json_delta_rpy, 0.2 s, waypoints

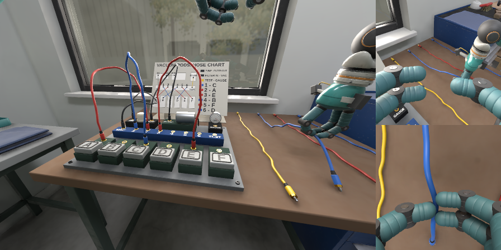R 524 -366 79, 12 7 -99, 3 -100 -7, 0, tips 0 -11 130, 12 6 131, -12 3 131. L 504 -104 358, 50 -79 -35, -85 -53 0, 25, tips 0 21 130, 12 -21 131, -12 -20 130. Base. Head 0 23. Camera 201 0 251, 92 0 -39, 0 -100 0

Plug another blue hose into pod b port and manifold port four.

{"right": {"position": {"x": 13.3, "y": 7.8, "z": 24.3}, "rotation": {"roll": 3.3, "pitch": -7.6, "yaw": 3.8}, "thumb": {"thumb_x": 0.0, "thumb_y": 6.2, "thumb_z": -3.6}, "index": {"index_x": 0.0, "index_y": -6.2, "index_z": -3.0}, "middle": {"middle_x": 0.0, "middle_y": -5.7, "middle_z": -3.3}}, "left": {"position": {"x": 7.0, "y": -46.1, "z": -7.7}, "rotation": {"roll": -3.5, "pitch": 2.5, "yaw": 0.9}, "thumb": {"thumb_x": 0.0, "thumb_y": 0.1, "thumb_z": -0.1}, "index": {"index_x": 0.0, "index_y": -0.1, "index_z": -0.1}, "middle": {"middle_x": 0.0, "middle_y": 0.4, "middle_z": -0.1}}}
